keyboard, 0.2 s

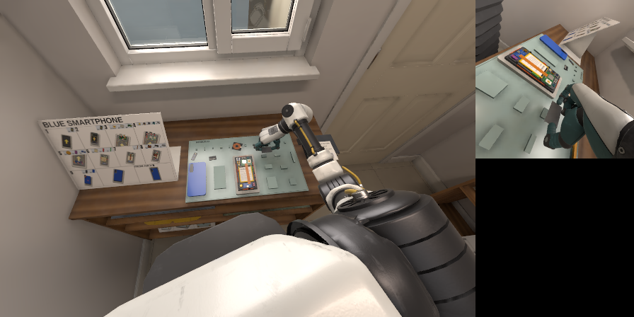R 134 655 458, 0 100 0, -99 0 -11, 26, tips 16 19 106, 16 75 107, 7 44 70, -10 40 62, -21 39 56. Base. Camera 708, 0 85 53, 100 0 0

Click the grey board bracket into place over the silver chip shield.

> a35 s20 x2
